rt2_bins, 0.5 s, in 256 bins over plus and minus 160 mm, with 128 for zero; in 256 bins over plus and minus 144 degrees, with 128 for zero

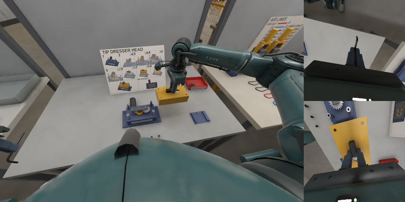R 471 -188 1027, 1 0 -100, 100 1 1, 16. L 276 422 1048, 0 0 -100, -1 100 0, 4. Base. Head -10 50. Camera 105 -14 1398, 63 -11 -77, -17 -99 0

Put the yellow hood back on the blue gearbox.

0 113 222 128 128 128 128 255 128 128 128 128 128 128 254 128 128 128 128 128
